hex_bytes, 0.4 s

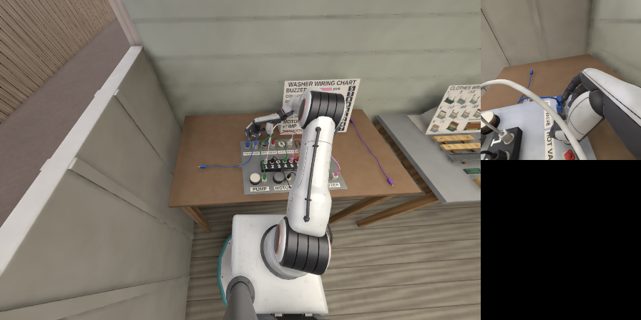R 85 704 581, -30 77 -57, -91 -5 41, 21, tips 24 36 154, 24 96 156, 9 62 105, -14 57 94, -31 55 84. Base. Head 0 56. Camera 751, 0 83 55, 100 0 0

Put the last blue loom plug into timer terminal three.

A9865B5617E584A890D84800800800800800800800800800800800800800800800800800800800800
